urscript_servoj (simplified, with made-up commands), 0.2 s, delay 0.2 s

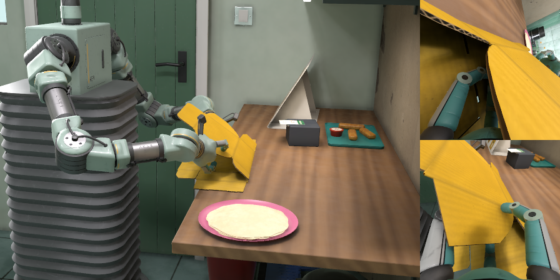R joints 40 46 -48 93 -79 58 -149, 521 -114 63, 19 91 -36, 87 -33 -38, 45, tips 0 -30 147, 27 15 147, -26 15 147. L joints 18 30 -24 109 -134 61 -44, 523 93 13, 51 -72 -46, 26 -38 89, 0, tips 0 10 147, 5 2 143, -5 2 144. Torso joints 345. Base. Camera 807 -1656 558, -18 94 -28, 98 20 2
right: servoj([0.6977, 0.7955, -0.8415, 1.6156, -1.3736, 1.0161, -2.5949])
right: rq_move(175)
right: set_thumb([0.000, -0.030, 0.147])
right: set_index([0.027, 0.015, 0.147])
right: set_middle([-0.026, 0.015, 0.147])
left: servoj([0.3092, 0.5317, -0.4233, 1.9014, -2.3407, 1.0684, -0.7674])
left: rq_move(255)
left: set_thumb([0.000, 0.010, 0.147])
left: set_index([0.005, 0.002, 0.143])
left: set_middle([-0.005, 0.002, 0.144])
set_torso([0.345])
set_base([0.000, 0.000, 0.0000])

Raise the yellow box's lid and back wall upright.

right: servoj([0.6992, 0.7935, -0.8449, 1.6101, -1.3750, 1.0194, -2.5906])
right: rq_move(201)
right: set_thumb([0.000, -0.031, 0.147])
right: set_index([0.017, 0.013, 0.144])
left: servoj([0.3038, 0.5242, -0.4294, 1.8797, -2.3367, 1.0594, -0.7812])
left: rq_move(211)
left: set_thumb([0.000, -0.020, 0.126])
left: set_index([-0.024, 0.013, 0.117])
left: set_middle([0.026, 0.013, 0.116])
set_base([0.000, 0.000, -0.0003])
